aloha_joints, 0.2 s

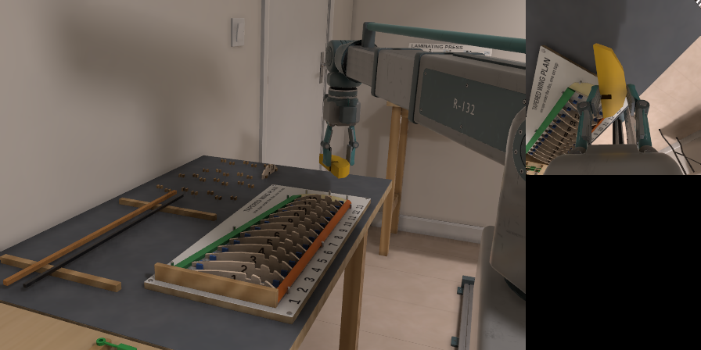R joints 58 91 145 145 0 -91 -3, 452 -633 87, 0 0 -100, -81 -58 0, 42. Torso joints 659. Camera 171 502 397, 36 -89 -29, -92 -39 2
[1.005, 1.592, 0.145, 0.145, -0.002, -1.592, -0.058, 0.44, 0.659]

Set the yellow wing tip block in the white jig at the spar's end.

[0.996, 1.592, 0.141, 0.141, -0.002, -1.592, -0.276, 0.34, 0.659]
